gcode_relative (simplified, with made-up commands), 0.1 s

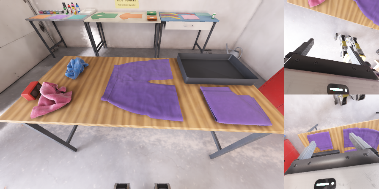R 271 -328 431, 0 0 -100, 0 100 0, 110. L 280 390 433, 2 -2 -100, -2 -100 2, 110. Base. Head 0 48. Camera 119 0 519, 67 0 -74, 0 -100 0

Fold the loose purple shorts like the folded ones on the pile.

T2 G91 G1 X3.9 Y9.2 Z-6.3 A-1.1 B-0.9 C-1.1 S110.0
